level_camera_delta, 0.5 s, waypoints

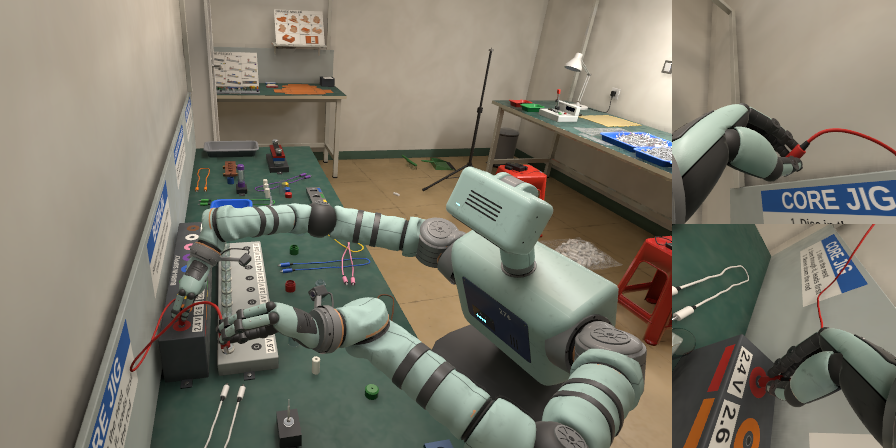R -289 603 758, -36 93 -9, -13 -15 -98, 3, tips 13 29 104, 20 43 105, 5 47 105. L -120 401 464, -94 29 -18, 16 84 52, 7, tips 12 -29 105, 20 -48 105, 5 -48 106. Base. Camera 747, 2 45 89, 100 -5 0

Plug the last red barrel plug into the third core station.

R498506495514500501497t504516494i498492496m500491496 L499501498500500500493t502483494i498508497m499509496 B500500500
